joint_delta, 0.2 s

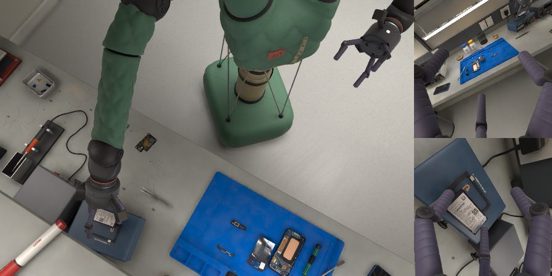R joints 45 36 15 64 -18 9 90, 600 -719 128, 55 -38 -75, 61 -42 67, 88. L joints 11 -7 43 127 108 62 7, 421 25 300, 56 -82 -9, -83 -56 3, 102. Torso joints 233. Camera 723 -457 1025, -30 9 -95, 26 97 1

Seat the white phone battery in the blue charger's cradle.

R498561479436500517502494 L501500500500499501500500
